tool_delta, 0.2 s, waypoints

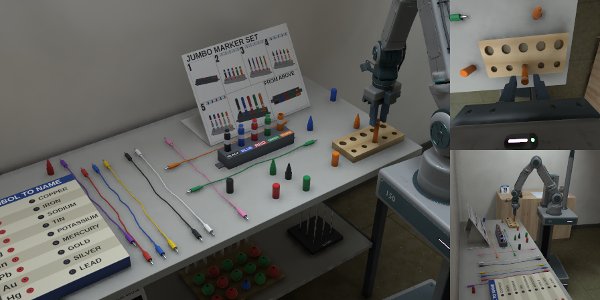R 445 950 1491, 0 100 -1, 84 1 54, 32. Base. Camera 1055, -1 58 82, 100 2 0

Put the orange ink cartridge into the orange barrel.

R500500500500500500468 B500500500
